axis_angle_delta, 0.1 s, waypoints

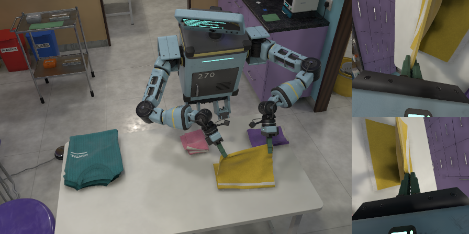R 570 -67 953, 54 37 -75, 81 -1 58, 4. L 589 154 952, 63 -7 -77, -77 9 -63, 3. Base. Camera 1656 -416 2172, -75 9 -65, 15 99 -5

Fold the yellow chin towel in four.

right position: -4.4 0.7 -5.5; rotation: -0.60 -0.51 0.61 11.7; gripper: 0.0
left position: -3.9 0.7 -5.4; rotation: -0.16 -0.96 -0.23 4.0; gripper: 0.3
base: 0.0 0.0 0.0
